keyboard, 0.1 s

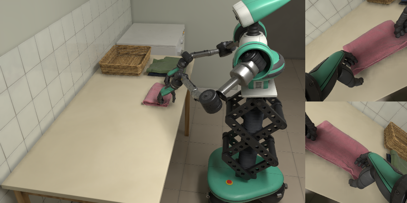R 100 1015 1881, 5 98 -17, -97 9 22, 54, tips 15 12 125, 21 82 125, 4 81 125, -12 82 121, -27 84 110. L 57 1016 1689, 10 99 12, 97 -7 -25, 54, tips 15 -12 125, 22 -81 125, 4 -81 125, -13 -82 122, -28 -84 110. Base. Camera 1046, -2 52 86, 100 4 0

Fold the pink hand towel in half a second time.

R> x1 L> x1 B -2 0 0.1
